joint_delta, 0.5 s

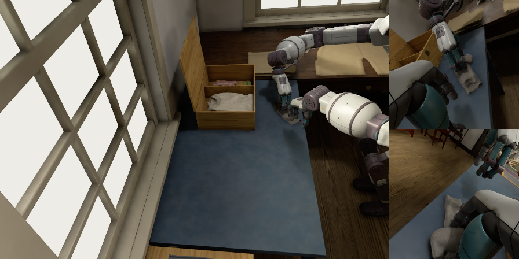R joints 98 39 -66 105 97 -72 -41, 657 -19 28, -2 1 -100, -16 99 2, 52, tips 21 20 154, 30 94 155, 6 91 155. L joints 145 71 -115 125 100 -45 -13, 606 215 109, 0 0 -100, -47 88 0, 50, tips 21 -23 153, 30 -94 154, 5 -93 154. Torso joints 313. Base. Camera 829 1408 1156, 18 -72 -67, -98 -14 -11

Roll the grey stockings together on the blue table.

R486498514493524511473512t500495500i500506499m500509500 L500500500500500500500501t500500500i500500500 B500500500
